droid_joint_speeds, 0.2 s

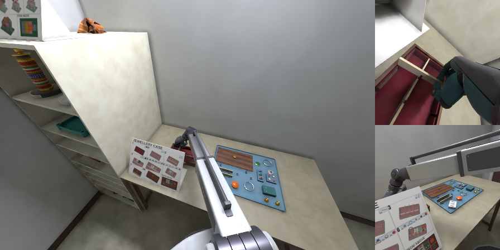R joints 3 77 235 31 -62 -71, 786 50 68, -3 -8 -100, 55 83 -8, 0, tips 17 39 104, 20 53 103, 7 33 70, -8 29 64, -17 31 56. Torso joints 703. Base. Camera 38 152 934, 76 -17 -63, -22 -98 0

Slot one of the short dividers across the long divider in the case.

[0.02, -0.04, -0.018, 0.09, 0.13, -0.03, 1.00, 0.000, 0.000, 0.000, 0.000, 0.000, 0.000, 0.000, 0.000, 0.000, 0.000, 0.000, 0.000, 0.000, 0.000, 0.000, 0.000, 0.000, 0.000, 0.00]
